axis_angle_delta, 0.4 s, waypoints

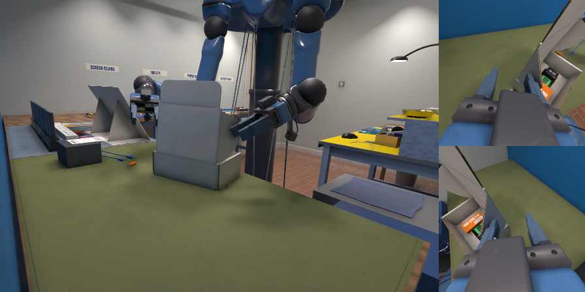R 616 -164 168, 62 63 -48, 74 -67 7, 59. L 621 161 168, 60 -64 -48, -75 -65 -7, 59. Base. Camera 1171 380 272, -87 -44 -23, -46 89 4

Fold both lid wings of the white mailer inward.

right position: 0.9 1.7 0.0; rotation: -0.08 0.00 1.00 17.0; gripper: 6.0
left position: 0.9 -1.7 0.0; rotation: 0.08 -0.01 -1.00 16.9; gripper: 6.0
base: 0.0 0.0 0.0
